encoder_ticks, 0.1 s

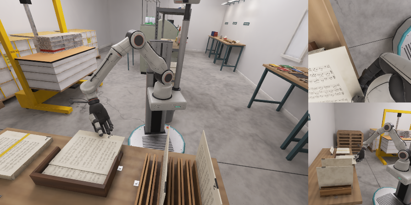R joints 67 36 101 -111 -70 -100, 479 -428 42, 90 38 -21, -23 1 -97, 3, tips 20 54 176, 31 76 178, 5 79 179, -18 73 173, -39 75 155. Torso joints 453. Camera 1087 -243 616, -85 15 -51, 14 99 5
2814,2458,3197,781,1254,911,3,20,54,176,31,76,178,5,79,179,-18,73,173,-39,75,155,453

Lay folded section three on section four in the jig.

2816,2451,3205,774,1257,926,12,20,47,176,31,85,177,5,85,178,-18,83,173,-39,83,155,453
